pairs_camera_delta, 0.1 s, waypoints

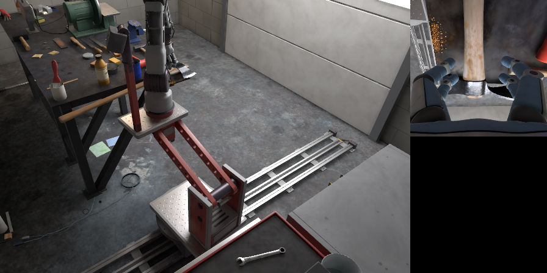R -252 -480 2077, -7 70 72, -72 -53 45, 84, tips 18 -50 146, 18 49 147, -18 49 146, -18 -50 146. Base. Camera 1054, 2 -77 -64

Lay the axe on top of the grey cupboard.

position x=+16 y=+16 z=+26 rotation rx=-0.7 ry=+1.0 rz=+2.0 grip=+1 thumb thumb_x=+0 thumb_y=+0 thumb_z=+0 index index_x=+0 index_y=+0 index_z=+0 middle middle_x=+0 middle_y=+0 middle_z=+0 ring ring_x=+0 ring_y=+0 ring_z=+0 | base forward=+0 left=+0 turn_left=+0.0
